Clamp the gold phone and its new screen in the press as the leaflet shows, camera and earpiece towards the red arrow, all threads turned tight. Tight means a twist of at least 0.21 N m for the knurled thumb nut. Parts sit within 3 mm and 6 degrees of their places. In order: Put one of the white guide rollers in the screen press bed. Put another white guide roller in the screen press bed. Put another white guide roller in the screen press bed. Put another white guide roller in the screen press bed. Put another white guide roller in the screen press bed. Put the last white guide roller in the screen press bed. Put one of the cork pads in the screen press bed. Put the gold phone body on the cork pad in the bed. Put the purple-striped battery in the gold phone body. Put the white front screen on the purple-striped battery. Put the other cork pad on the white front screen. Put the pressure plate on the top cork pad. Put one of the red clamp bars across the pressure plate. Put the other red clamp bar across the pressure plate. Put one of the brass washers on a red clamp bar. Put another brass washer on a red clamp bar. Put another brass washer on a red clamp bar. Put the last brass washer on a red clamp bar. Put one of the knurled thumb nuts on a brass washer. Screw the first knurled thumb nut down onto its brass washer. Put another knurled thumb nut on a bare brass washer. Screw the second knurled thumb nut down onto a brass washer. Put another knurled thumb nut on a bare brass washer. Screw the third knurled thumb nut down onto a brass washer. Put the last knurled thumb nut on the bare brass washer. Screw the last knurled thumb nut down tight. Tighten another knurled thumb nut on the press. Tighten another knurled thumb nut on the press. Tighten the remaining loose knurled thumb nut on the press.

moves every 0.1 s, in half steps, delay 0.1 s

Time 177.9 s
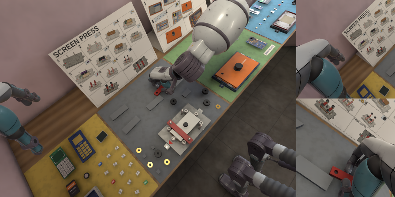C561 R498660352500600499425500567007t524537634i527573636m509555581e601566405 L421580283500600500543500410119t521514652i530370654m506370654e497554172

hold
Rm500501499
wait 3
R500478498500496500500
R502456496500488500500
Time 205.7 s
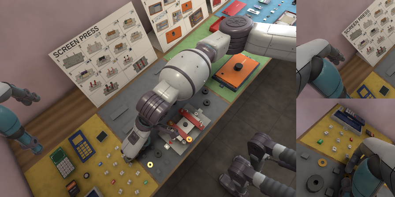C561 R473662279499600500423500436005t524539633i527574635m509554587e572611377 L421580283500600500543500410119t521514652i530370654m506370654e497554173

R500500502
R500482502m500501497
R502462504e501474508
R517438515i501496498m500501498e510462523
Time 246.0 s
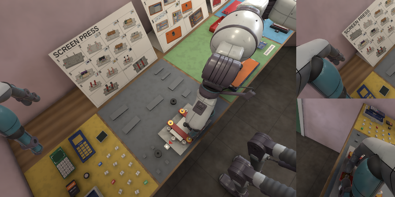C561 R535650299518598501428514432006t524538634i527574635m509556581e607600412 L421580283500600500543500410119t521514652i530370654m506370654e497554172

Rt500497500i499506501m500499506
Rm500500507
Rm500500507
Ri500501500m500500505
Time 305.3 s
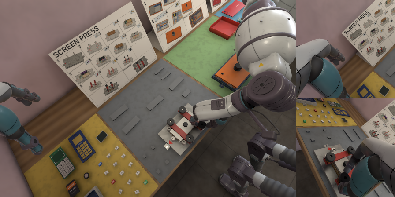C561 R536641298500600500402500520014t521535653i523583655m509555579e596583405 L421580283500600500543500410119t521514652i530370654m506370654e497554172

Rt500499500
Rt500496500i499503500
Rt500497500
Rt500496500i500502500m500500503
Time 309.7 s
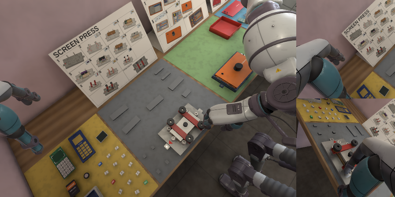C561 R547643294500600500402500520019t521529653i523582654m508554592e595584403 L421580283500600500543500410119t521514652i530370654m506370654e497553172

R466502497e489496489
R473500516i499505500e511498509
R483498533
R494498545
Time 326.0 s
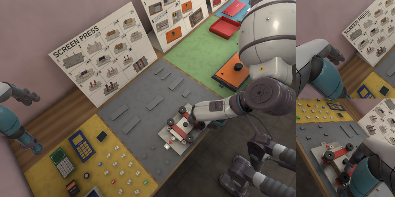C561 R536644299501600501402501520023t521528653i522588655m508554592e594561399 L421580283500600500543500410119t521514652i530370654m506370654e497554172

R500498500496418500500e575508556
R500500500496424500500
R498498500496430500500
R498500500496446500500e534498521
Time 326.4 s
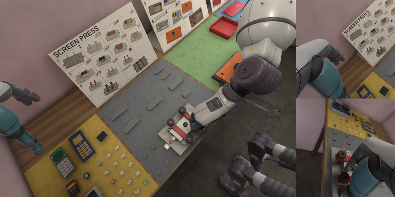C561 R536643299501600502409501458023t521528653i522588655m508554593e609562410 L421580283500600500543500410119t521514652i530370654m506370654e498554172

R498500500496464500500
R500500500496482500500
hold
R500500500498498500500
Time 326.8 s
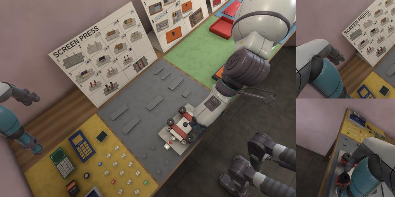C561 R536643299500600501417500444023t521528653i522588655m508554593e612561411 L421580283500600500543500410119t521514652i530370654m506370654e498554172

hold
hold
hold
R498502500500500498500
R498504500502500496500t500501500i500498500
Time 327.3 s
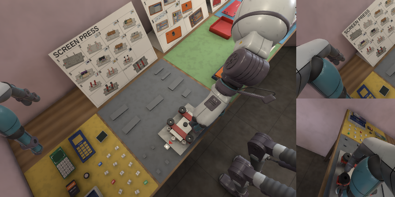C561 R536643299500600500418500443023t521528653i522588655m508554593e612562411 L421580283500600500543500410119t521514652i530370654m506370654e498553172

Rt500504500i500494500
Rt500508500i501491500
Rt500510500i501489500
Rt500510500i501494500
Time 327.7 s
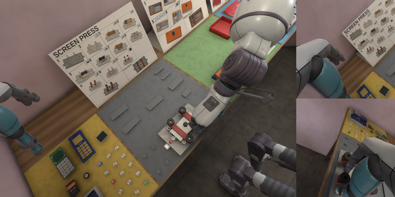C561 R535644299502600501418502443013t521534653i523581655m508554593e611561411 L421580283500600500543500410119t521514652i530370654m506370654e498553172

Rt501502499i501494498
Rt502512496i503483494m500500497
Rt503523492i505473490m501499496
Rt503526491i505472489m501500496
Rt502527491i504471489m500500496
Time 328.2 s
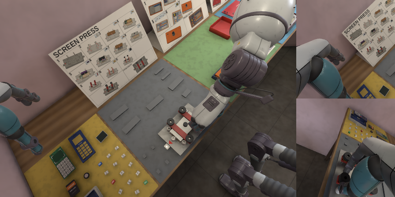C561 R535644299502600501418502443011t522536653i524579655m508554590e611561411 L421580283500600500543500410119t521514652i530370654m506370654e498553172

Rt503526491m500500496
Rm500500496
Ri505472490m500500496
R500498502500504500500
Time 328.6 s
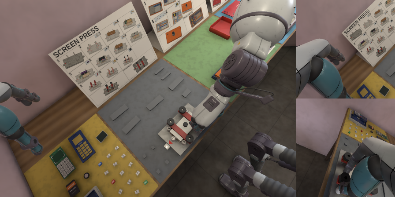C561 R535644299502600501418502443010t521536652i523579654m509554585e611561411 L421580283500600500543500410119t521514652i530370654m506370654e498553172

R500498502500516500500m500500496
R500500500500530500500e492496495
R500500500500532500500
R500498500500528500500m500501498
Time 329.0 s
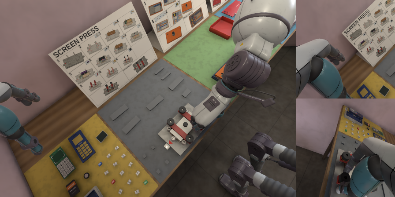C561 R535644299502600500410501456010t520536652i524579655m509554580e610561410 L421580283500600500543500410119t521514652i530370654m506370654e497554172

R500498502502524500500
R500500502502524500500
R500500500502524500500
R500500500502524500500
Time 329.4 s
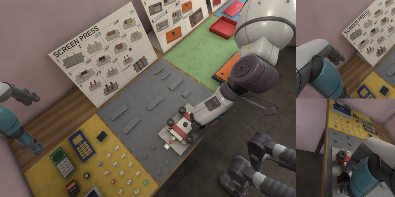C561 R535644299502600500405501470011t521536652i524579655m509555579e608562409 L421580283500600500543500410119t521514652i530370654m506370654e498554172

R500500502502524500500
R500498502500524500500t505527491e485490487
R500498500500524500500
R500500500502524500500
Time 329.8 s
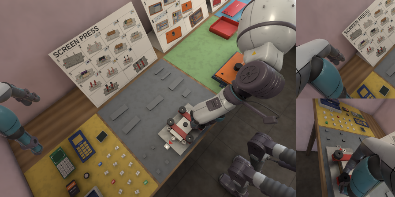C561 R535644299501600499401501488011t521536652i524579655m509555579e605562407 L421580283500600500543500410119t521514652i530370654m506370654e498554172

R500500502502524500500
R500498502502524500500
R502500500500524500500
R502500500500524500500
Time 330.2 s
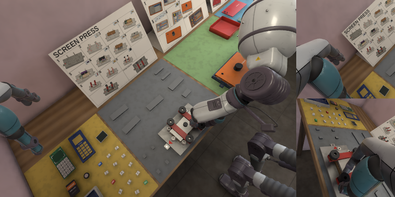C561 R535644299501600499400501505011t521536653i524578655m509555579e601562404 L421580283500600500543500410119t521514652i530370654m506370654e498553172

R500498500502524500500e476490480
R500500500502522498500
R500500500502522498500
R500498502502524500500
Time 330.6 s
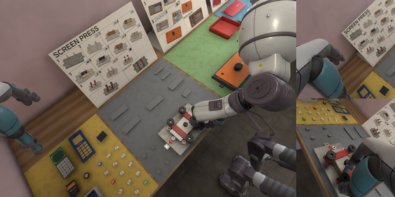C561 R536644299501600499403501522011t521536653i524579655m509555579e596561401 L421580283500600500543500410119t521514652i530370654m506370654e497554172

R502498502500524500500e480490479
R500500500500524500500
R500500500502524500500
R500498500502524500500
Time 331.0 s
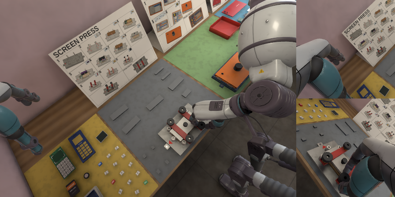C561 R536644299501600499408501539011t521536653i524578655m509555579e592560397 L421580283500600500543500410119t521514652i530370654m506370654e497554172

R500500500502524500500
R500500502500524500500
R500498502500524498500
R500498500500524498500e480496478
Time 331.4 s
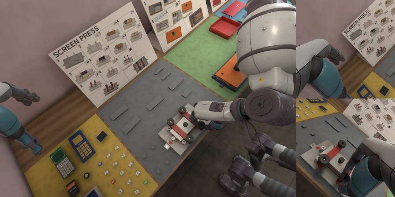C561 R536644299500600499416501554011t521536653i524578655m509555579e588561393 L421580283500600500543500410119t521514652i530370654m506370654e498554172

R500500500502524500500
R502500500502524500500t505527491
R500498502502524500500
R500500502500524500500
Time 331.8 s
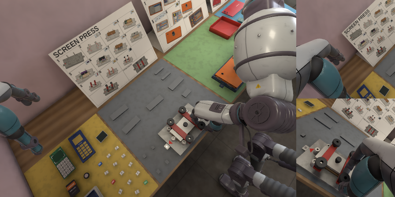C561 R536644299500600499427501568011t521536653i524578655m509555579e583561388 L421580283500600500543500410119t521514652i530370654m506370654e498554172

R500500500500524500500
R500498500500522498500e484500479
R500498500502514498500
hold
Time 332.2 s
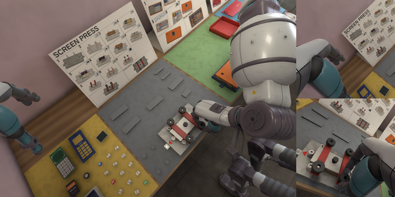C561 R536644299500600498440502580011t522535653i524578655m509555579e580562385 L421580283500600500543500410119t521514652i530370654m506370654e498554172

hold
hold
hold
hold
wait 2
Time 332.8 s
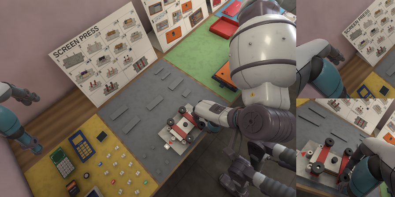C561 R536644299501600499441501581013t522534653i524579655m509555579e579561384 L421580283500600500543500410119t521514652i530370654m506370654e498554172

Rt502514496i502486496
Rt499500500i500499500
Rt500499500i500501500
hold
Rt501500500i500500499
Ri500501500
Rt500496500i499505500m500500501
Rt500493500i499508500m500499507
Rt499494500i499506500
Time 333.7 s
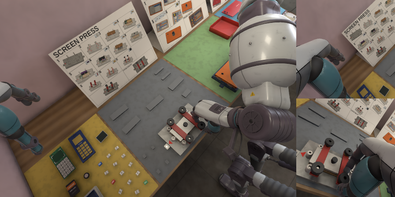C561 R536644299501600499441501581018t522531653i523583655m509555579e579561384 L421580283500600500543500410119t521514652i530370654m506370654e497554172

Rt499498500m500500507
Rt500501500m500500507
Rm500500507
R500500500500494500500t500501500m500500503
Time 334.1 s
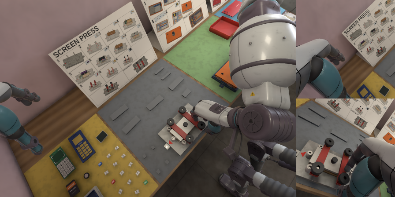C561 R536644299501600499441501581024t522527653i523588655m509554589e579561384 L421580283500600500543500410119t521514652i530370654m506370654e497554172

R500498500500484500500m500500502
R500498500498468500500
R500500500498448500500e539492539
R500500502498432500500
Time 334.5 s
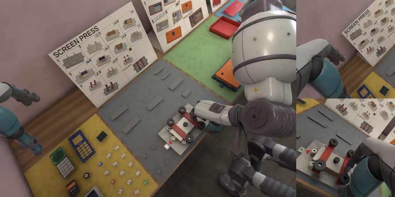C561 R536644299501600499429502570023t522528653i523588655m509554592e582561387 L421580283500600500543500410119t521514652i530370654m506370654e498554172

R500498500498424502500e568496567
R502500500498420502500
R502498500498418500500
R500498500496416500500e579518566
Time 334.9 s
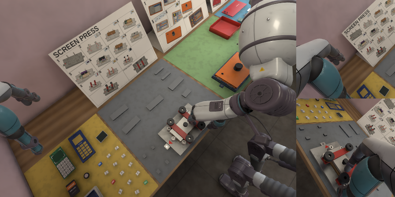C561 R536644299502600501402501522023t522528653i523588655m509554593e594560398 L421580283500600500543500410119t521514652i530370654m506370654e498554172

R498498500496416500500
R498500502496422500500e564504545
R498498500496430500500
R500498500496444500500
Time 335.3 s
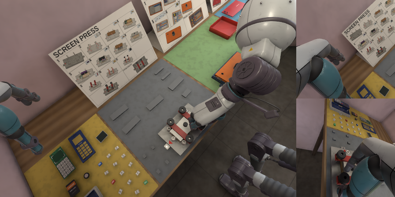C561 R536643299502600502406502465023t522528653i523588655m509554593e607561408 L421580283500600500543500410119t521514652i530370654m506370654e498554172

R500500500496462500500
R498500500496480498500
R498500500
hold
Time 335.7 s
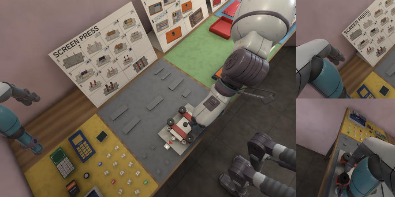C561 R535643299502600501417502444023t522528653i523588655m509554593e611561411 L421580283500600500543500410119t521514652i530370654m506370654e498554172

hold
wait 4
R502502500
hold
hold
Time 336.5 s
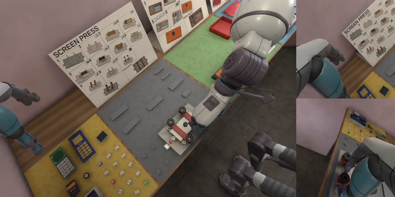C561 R536643299502600500417502444023t522528653i523588655m509554593e612562411 L421580283500600500543500410119t521514652i530370654m506370654e498554172

hold
R498500500500498502500e500496498
R498502500t500501500i500498500e500494498
Rt499505500i500494500e500500500
R500502500t500508500i501491500
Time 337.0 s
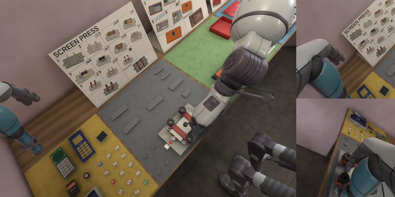C561 R535644299501600501418501443022t522529653i523587655m509554593e612561411 L421580283500600500543500410119t521514652i530370654m506370654e498553172

Rt500510500i501490500
Rt500510500i501494500
Rt500503499i501494498
Rt501514495i502484494m500500497
Rt503524491i505474490m500499496
